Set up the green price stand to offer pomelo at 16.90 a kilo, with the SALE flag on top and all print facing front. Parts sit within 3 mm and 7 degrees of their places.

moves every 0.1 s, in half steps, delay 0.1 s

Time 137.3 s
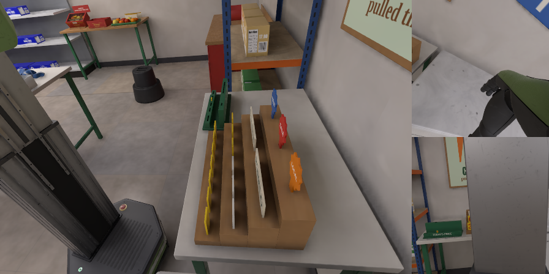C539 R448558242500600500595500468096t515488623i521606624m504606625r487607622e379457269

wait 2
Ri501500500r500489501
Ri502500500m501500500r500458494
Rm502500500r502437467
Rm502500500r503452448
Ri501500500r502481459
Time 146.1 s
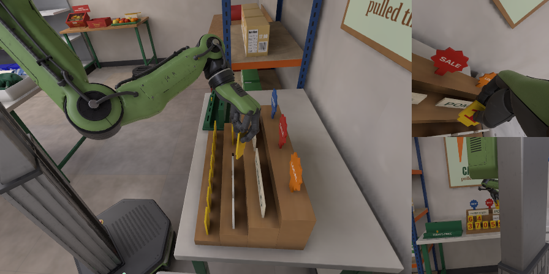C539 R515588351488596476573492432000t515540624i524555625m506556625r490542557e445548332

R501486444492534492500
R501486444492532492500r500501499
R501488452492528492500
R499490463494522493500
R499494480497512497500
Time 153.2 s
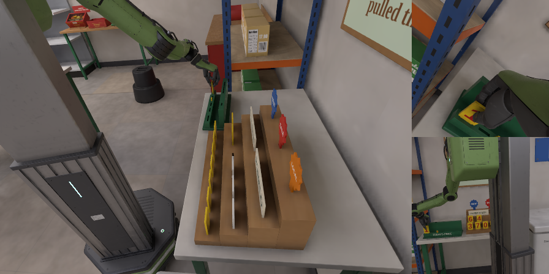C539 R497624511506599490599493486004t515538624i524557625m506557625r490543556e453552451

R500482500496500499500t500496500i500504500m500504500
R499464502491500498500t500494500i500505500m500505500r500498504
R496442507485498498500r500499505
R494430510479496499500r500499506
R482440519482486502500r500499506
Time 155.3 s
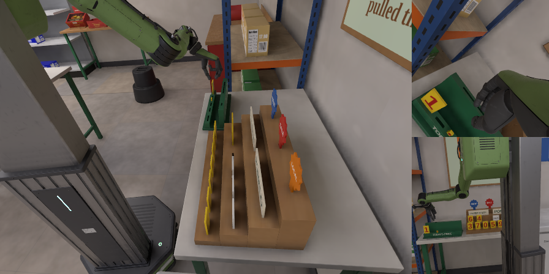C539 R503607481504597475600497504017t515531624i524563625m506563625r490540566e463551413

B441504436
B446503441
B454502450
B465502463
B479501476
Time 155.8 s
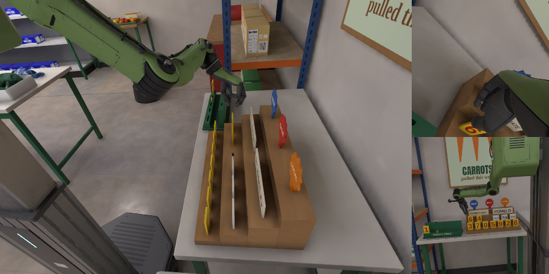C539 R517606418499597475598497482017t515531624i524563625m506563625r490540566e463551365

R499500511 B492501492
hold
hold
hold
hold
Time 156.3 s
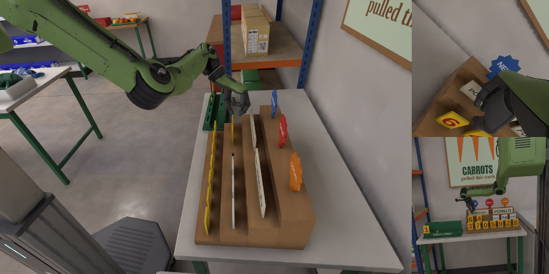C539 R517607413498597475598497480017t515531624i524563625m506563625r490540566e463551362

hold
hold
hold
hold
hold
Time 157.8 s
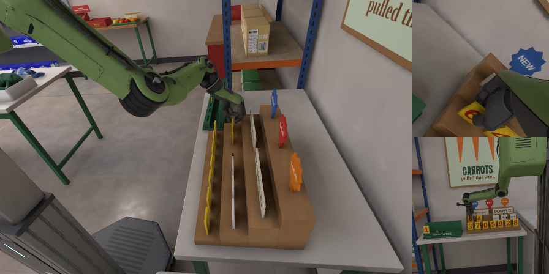C539 R514618417498599486600500491008t515536624i524559625m506558625r490540566e458554360

R500486500498500499500t500504500i500496500m500495500
R499474502494500499500i500495500m500495500
R499462506492500500500i499499500m500499499
R499452506491500498500t501508497i499498499m500498498r500500499
R499432504487502499500t501513495i498497498m500496497r500500497
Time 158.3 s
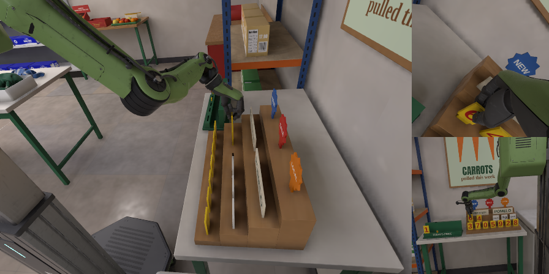C539 R514612418499598482600499491003t515538625i524555626m506555625r490540566e460553360

R498418499485504498500t501514494i499494497m500494497
R493428487489510497500t501512495r500500497
R488452476491512496500t501512496r500500497
R491476482495508497500
Rr500500497
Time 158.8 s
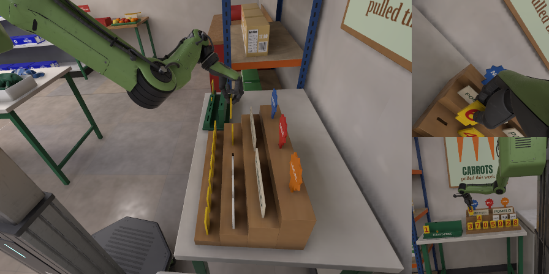C539 R512595414501596473599495484000t515540624i524555625m507555625r490540561e464549360

R500498498
R500500500r500501497
hold
B507500504
Rr500501499 B518500512
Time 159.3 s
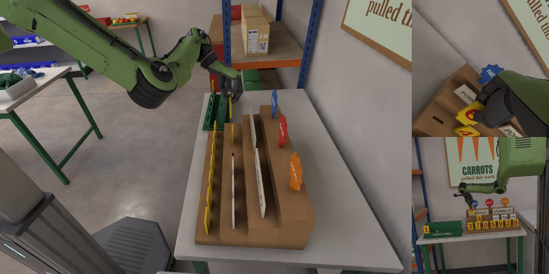C539 R513594414501596472599495484000t515540624i524555625m507555625r490541557e464549362

B531500519
B542501524
R500502510r500501499 B552501530
B558502534
B562502537
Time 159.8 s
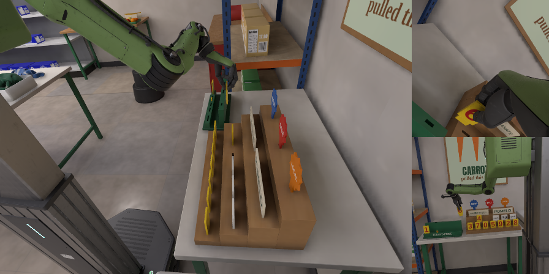C539 R510595455504596473600495495000t515540624i524555625m507555625r490543556e468549396

B563502539
B561502538
B556502536
B549501531
B539501524
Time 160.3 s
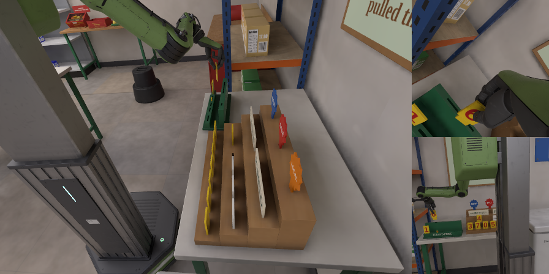C539 R500595507507596473599495509000t515540624i524555625m507555625r490543556e467549442

B528501518
R500498492 B516500510
hold
R501498494
hold
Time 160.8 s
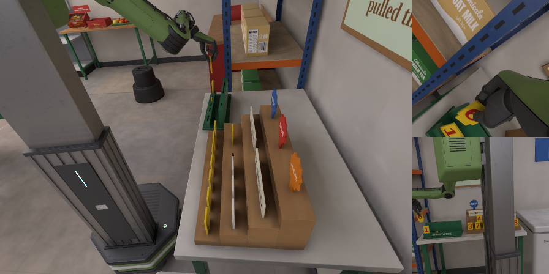C539 R497595519508596473599495512000t515540624i524555625m507555625r490543556e465549453

hold
hold
hold
hold
hold
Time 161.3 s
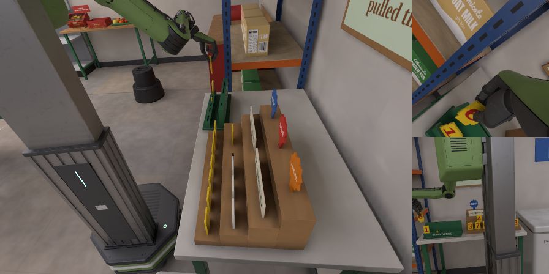C539 R497595519508596474599495512000t515540624i524555625m507555625r490543556e465549453

R503492481506506492500
R505486464513512485500
R502484448516514482500t502512496m499493497
R499484438520516481500
R495498429520518483500
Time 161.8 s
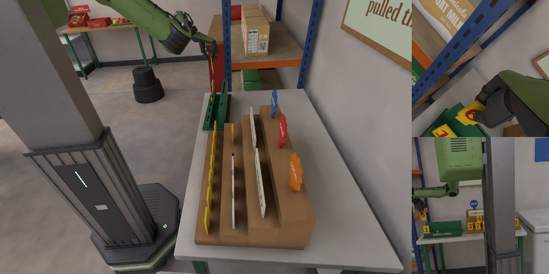C539 R498592510517597483599483503000t515540624i524555625m507555625r490543556e471545442

R491520430516520490500
R493554454501518504500
R496582483485512516500
R494588499482506521500
R491576506488502519500
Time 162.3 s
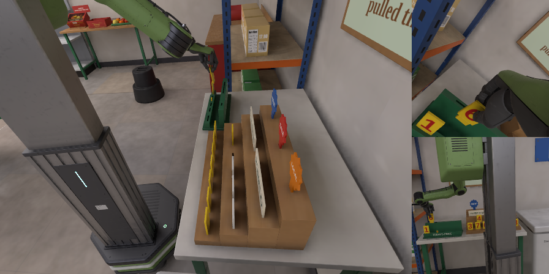C539 R496605498514597482598484488000t515540624i524555625m506555625r490543556e467550437

R493556504497500513500
R497538497503498505500
R501518496
R500506498502500500500
R500500502
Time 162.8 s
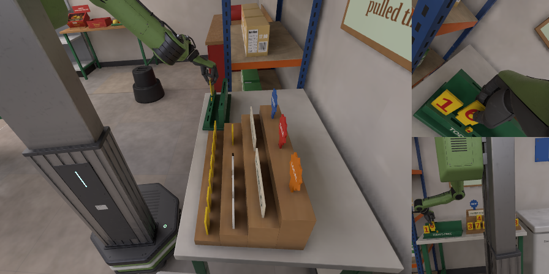C539 R495616498506598481599491488000t515540624i524555625m506555625r490543556e463553438

hold
hold
hold
R500508498500496502500
R498516499502494501500
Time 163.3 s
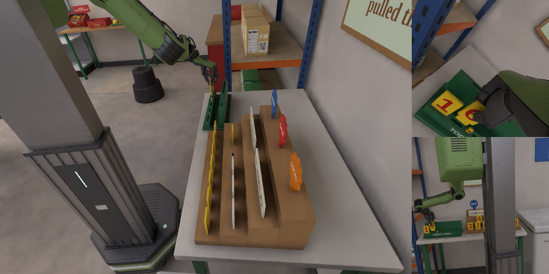C539 R495617498506598481599492490000t515540624i524555625m506555625r490543556e463553438

R500518498502496501500
R500516500502498501500
R500514500502500501500
R500512498502500501500
R500508498
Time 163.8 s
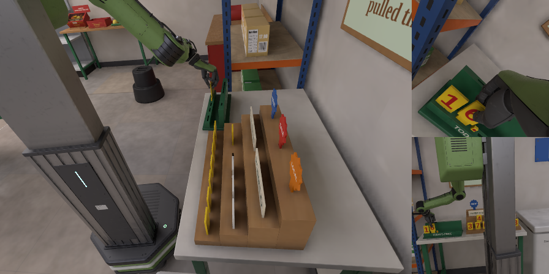C539 R495621498505598483599494491000t515540624i524555625m506555625r490543556e462554437

R500502500502500500500
hold
hold
R500506500
R500512500500502502500t501509497i499496499m499495498
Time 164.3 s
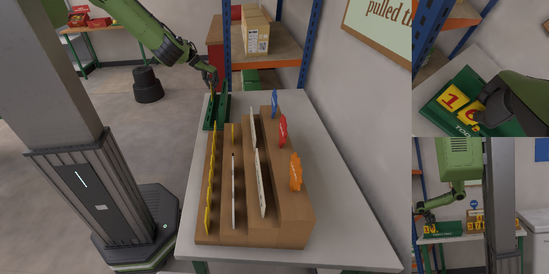C539 R495622498504599484599494491000t515540624i524555625m506555625r490543556e462554437

R500512498502502501500t500503499i500499500m500498499
R501510498t500499500i500501500m500501500
Rt500498500i500502500m500502500
R500500500t500497500i500503500m500503500
R499482502498500499500t500496500i500504500m500504500
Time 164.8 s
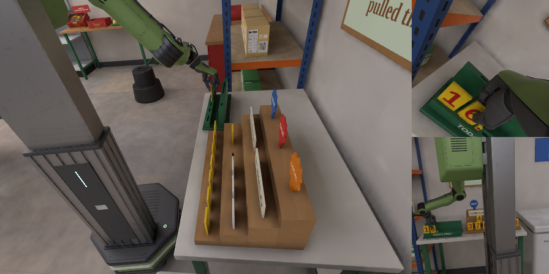C539 R496624498504599485599495490006t515537624i524558625m506557625r490543556e461554437

R499464502491500496500t500494500i500504500m500506500r500498504
R494448501484498496500i500503500r500497506
R489440497483494496500r500498508
R479458491487488499500i499501500
R475482483494484501500r500500504
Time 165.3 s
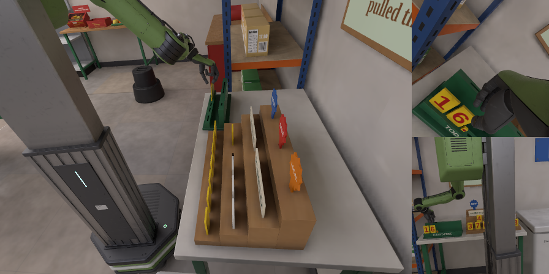C539 R493612497507596474600491496016t515531624i524562625m506563625r490540564e464552437

R483496488
hold
hold
hold
R498500500
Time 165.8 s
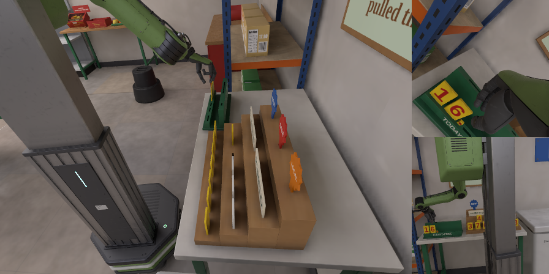C539 R491611495508596474600492500017t515531624i523562625m506563625r490540566e465552434

hold
B498500499
B492500498
B483500496
B474500493
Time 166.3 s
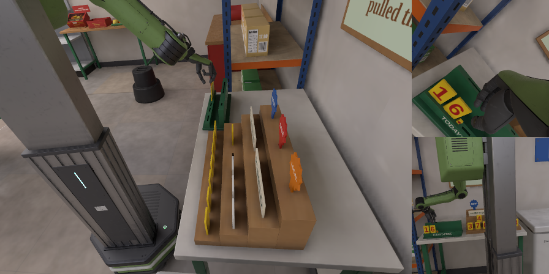C539 R491612490508596474600492500017t515531624i523562625m506563625r490540566e465552431

B465500490
B458501489
B451501488
B445501488
B440501487
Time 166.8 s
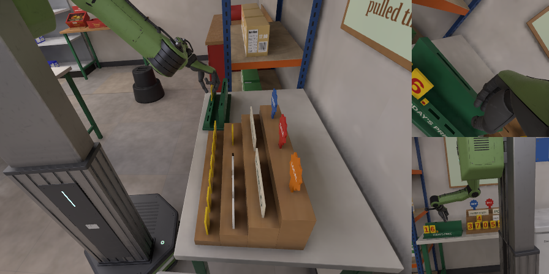C539 R495612458507596474600492495017t515531624i523562625m506563625r490540566e466552402

B436501486
B433501486
B432501485
B431501484
B431501485
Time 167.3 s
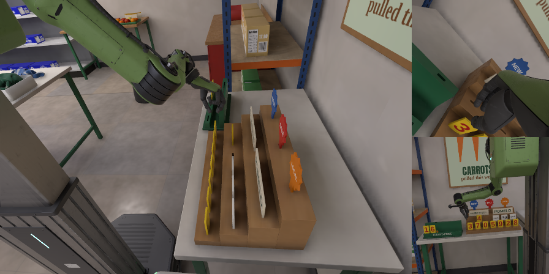C539 R497611413505596473599492489017t515531624i523562625m506563625r490540566e465552360

B433501486
B437501486
B441501487
B446501489
B452501490
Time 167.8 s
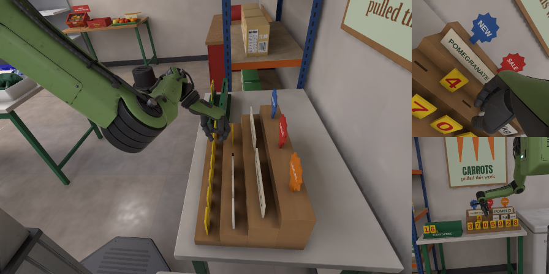C539 R497611377504596473598492485017t515531624i523562625m506563625r490540566e462552321

B459501491
B467500494
B476500496
B484500496
B493500497
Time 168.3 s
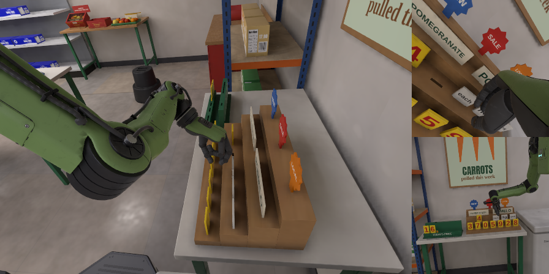C539 R496611356503596473598492482017t515531624i523562625m506563625r490540566e460552302

hold
hold
hold
hold
hold
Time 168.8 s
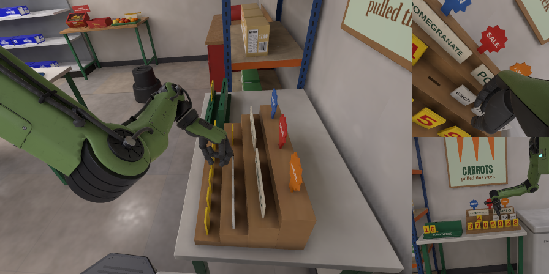C539 R497611357503596473598492482017t515531624i523562625m506563625r490540566e460552302

R482510494499492504500
R465524490500484508500
R469544489512486507500
R483560490526492504500
R494560491526498504500
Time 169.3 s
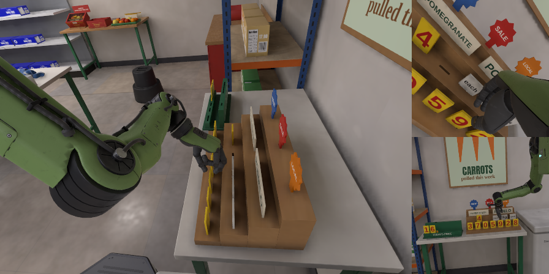C539 R491620355501598482600498491017t515531624i523562625m506563625r490540566e457552294

R499550496517500504500t500504500i500496500m500496500
R500530500509500504500t500505500m500495500
R500514500t500505500i500495500m500495500
Rt500504500i500495500m500495500
R498498500t500504500i500495500m500495500
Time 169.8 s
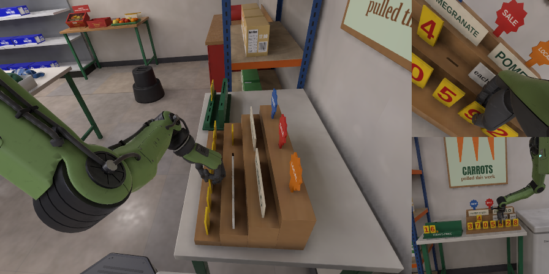C539 R491628354498600490600501491004t515537624i524556626m506556626r490540566e455553292

R499486502500500498500t500504500i500495500m500495500
R499474502497500497500t500501499i500498499m500499499
R497466503493500496500t500506497i499498498m500498498r500500499
R493460506491500496500t501512496i499496498m500496497r500500497
R481450513495508497500t501514495i499495498m500495497
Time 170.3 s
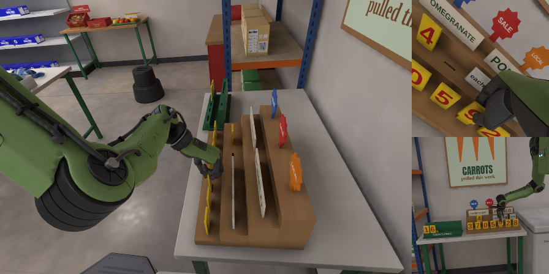C539 R490621355501599486600498491001t515538624i524555625m506555625r490540564e457552293

R467448516498514499500t501512496r500500497
R464464513504516499500i499494498m499494498r500500497
R469484508510514500500
R482496500506508501500r500501497
R494500499
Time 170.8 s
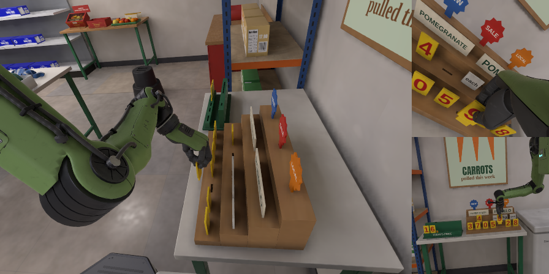C539 R482613358500599490598498479000t515539624i524554625m506555625r490540560e455553294

Ri498494498r500501497
hold
hold
Rr500501499
B502500501
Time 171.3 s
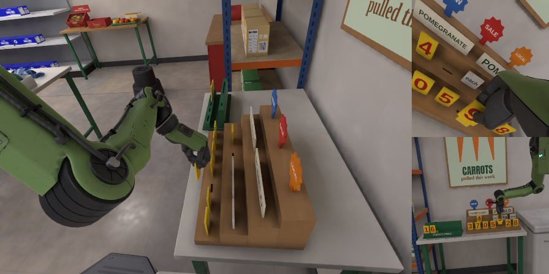C539 R482613358500599490598498479000t515539624i523555625m506554625r490542557e455553294

B509500502
B518500505
B528500507
B537500510
B545500511
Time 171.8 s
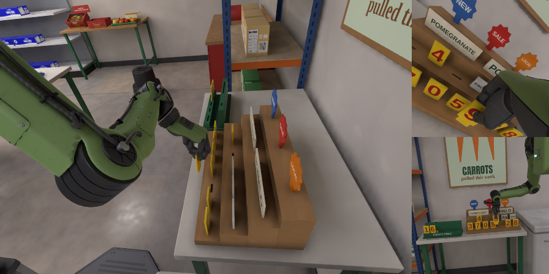C539 R483613371500600490598498481000t515539624i523555625m506554625r490542556e457553307

B552501513
B558501515
B563501515
B566501515
B567501517
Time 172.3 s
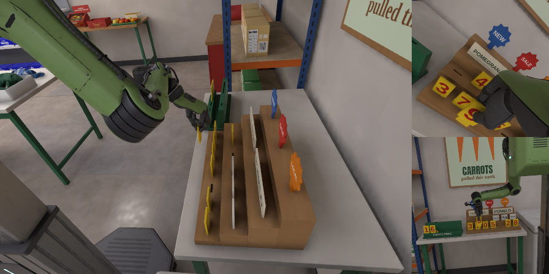C539 R483613410501599490599498486000t515539624i523555625m506554625r490542556e460553345

B568501517
B567501516
B564501516
B561501515
B556501514
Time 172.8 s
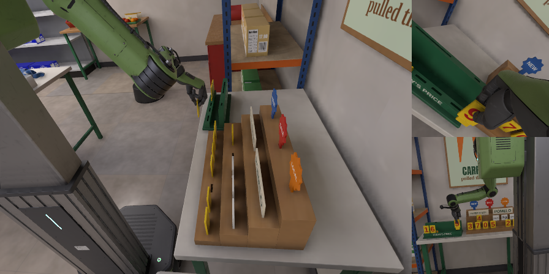C539 R480613454501599490600498493000t515539624i523555625m506554625r490542556e462553387

B550501512
B543501510
B535500507
B526500505
B516500504
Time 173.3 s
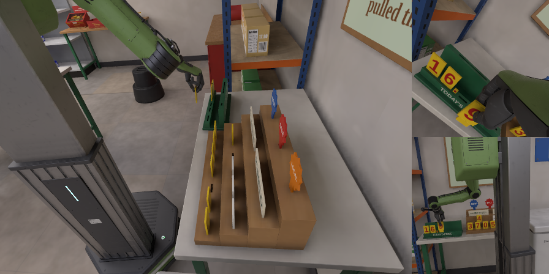C539 R477613480502599489600498496000t515539624i523555625m506554625r490542556e461553412

B507500503
hold
hold
R526500496499504494500
R550504496498506490500
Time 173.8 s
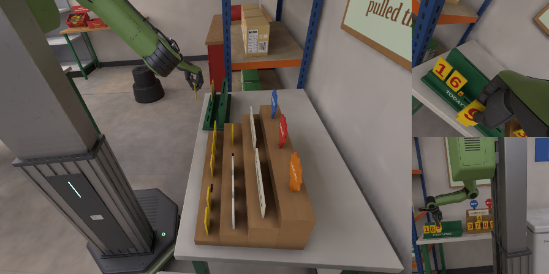C539 R480613481504599489600495495000t515539624i523555625m506554625r490542556e462553415

R565506496497508488500
R564506493499508488500
R545508491500506492500
R523512492501504498500
R508508498
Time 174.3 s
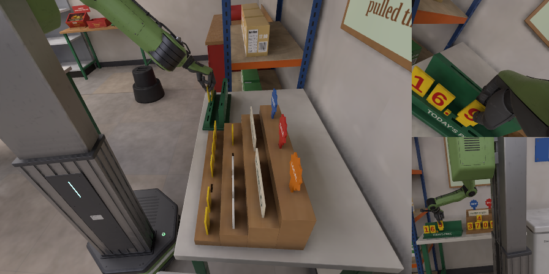C539 R492616480510599488599489490000t515539624i523555625m506554625r490542556e465550416

hold
hold
hold
R502508500t501510497m500494497r500501499
R504518499500500502500
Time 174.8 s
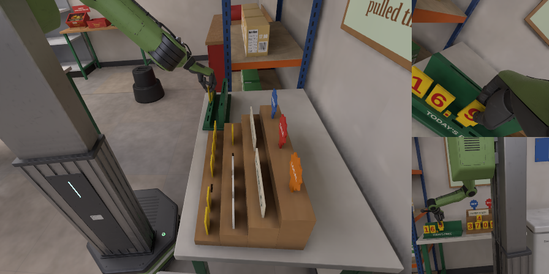C539 R493617480509599488599490489001t515539624i523554625m507554625r490543556e465550417

R502518501
R502516500502500501500
R502514500502500501500
R501514498
R500508500500500502500
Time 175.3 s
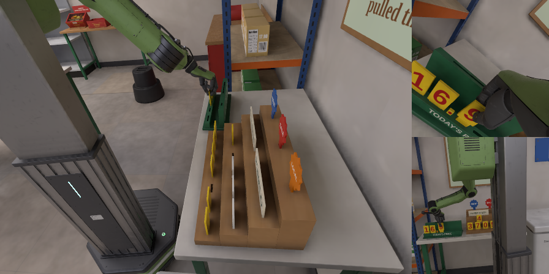C539 R493621480507599490599492489001t515539624i523554625m507554625r490543555e464551417

hold
hold
hold
R500504500
R500510500500500502500t501508497i499496498m499496497
R500512500t500503499i500499499m500499499
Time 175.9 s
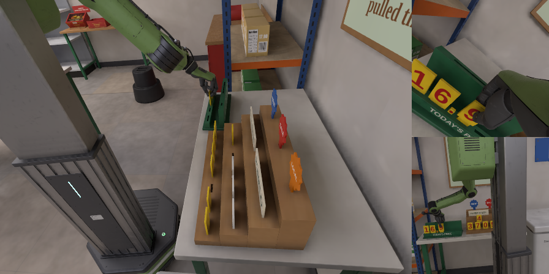C539 R493623480506599490599492489001t515538624i523554625m507554625r490543555e463552417

R500510500500502502500t500499500i500501500m500501500
R500506500t500498500i500502500m500502500
R500500500500500500500t500497500i500503500m500503500
R498482500500500498500t500496500i500504500m500504500
R498464500497500495500t500495500i500506500m500506500r500498504
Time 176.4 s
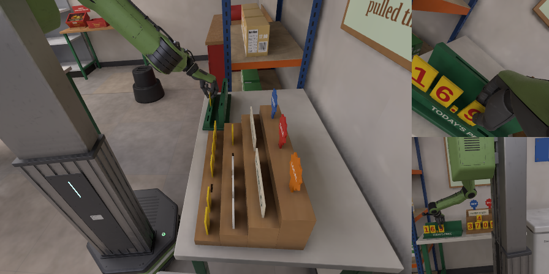C539 R493624480506599490599493489007t515536624i523557625m507557625r490543555e463552417

R495448503490496494500r500499505
R492440508484494496500r500499505
R486458512489490499500r500499506
R482482513497486503500r500499505
R487494507499490502500r500499504
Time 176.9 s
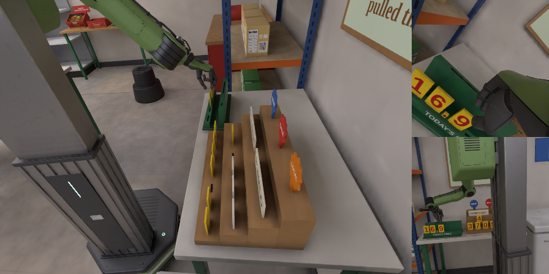C539 R491612482510598483599489497016t515531624i523563625m507563625r490541564e466550418

R495498503500496502500
hold
hold
hold
B495500498
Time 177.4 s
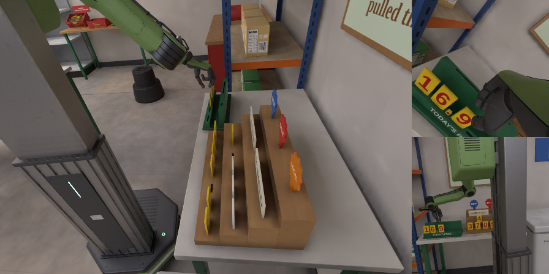C539 R490611483510598483599490499016t515531624i523563625m507563625r490540566e466550418

B484500494
B472500490
B461500487
B452501484
B445501481
